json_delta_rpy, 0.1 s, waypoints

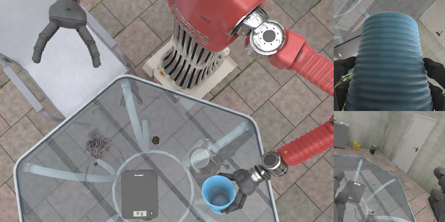R 518 -69 542, 68 72 -11, 69 -59 42, 126, tips 18 -74 147, 18 74 147, -18 74 147, -18 -74 147. L 471 566 227, 93 -8 -37, 30 73 62, 90, tips 19 54 147, 18 -53 147, -18 -57 147, -18 56 147. Camera 445 248 1164, -5 -6 -100, -74 67 -1

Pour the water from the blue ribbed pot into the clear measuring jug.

{"right": {"position": {"x": -0.3, "y": -1.3, "z": -0.6}, "rotation": {"roll": 0.1, "pitch": -0.1, "yaw": 0.0}}, "left": {"position": {"x": -3.7, "y": 13.0, "z": -30.5}, "rotation": {"roll": 1.4, "pitch": -1.5, "yaw": 3.6}, "grip": 0.60, "thumb": {"thumb_x": -0.4, "thumb_y": -36.9, "thumb_z": -5.0}, "index": {"index_x": 1.0, "index_y": 54.0, "index_z": -12.0}, "middle": {"middle_x": 1.0, "middle_y": 54.0, "middle_z": -9.0}, "ring": {"ring_x": 1.0, "ring_y": -55.0, "ring_z": -10.0}}}
